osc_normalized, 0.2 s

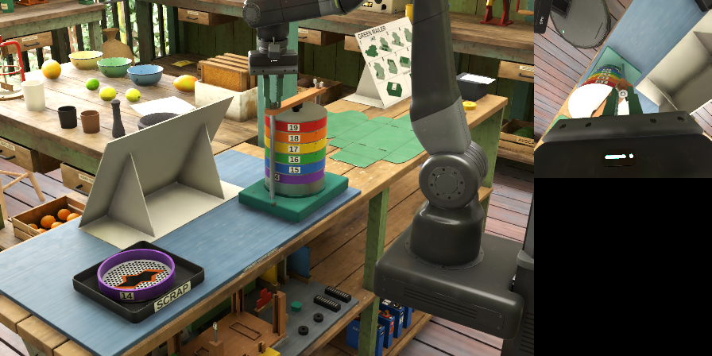R 517 -33 308, 0 0 -100, 78 63 0, 16. Camera -261 1218 796, 49 -77 -42, -84 -54 0

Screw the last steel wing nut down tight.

[0.000, 0.000, 0.000, 0.000, 0.000, 0.000, 0.27]
